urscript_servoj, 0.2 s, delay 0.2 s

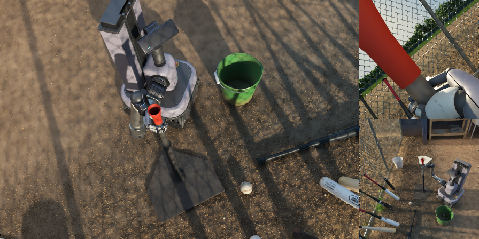R joints 155 84 105 99 -131 -91 108, 307 -492 743, 100 -2 2, -2 -100 0, 0, tips 11 38 102, 18 45 102, 2 40 103, -11 44 101. Torso joints 16. Camera 696 -1018 2029, -23 39 -89, 94 33 -10
servoj([2.7112, 1.4721, 1.8371, 1.7258, -2.2819, -1.5828, 1.8773])
rq_move(255)
set_thumb([0.011, 0.038, 0.102])
set_index([0.018, 0.045, 0.102])
set_middle([0.002, 0.040, 0.103])
set_ring([-0.011, 0.044, 0.101])
set_torso([0.016])

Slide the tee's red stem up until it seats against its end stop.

servoj([2.7337, 1.4079, 1.8473, 1.6510, -2.2919, -1.5994, 1.8464])
set_thumb([0.018, 0.064, 0.086])
set_index([0.017, 0.034, 0.097])
set_middle([0.004, 0.033, 0.099])
set_ring([-0.010, 0.039, 0.100])
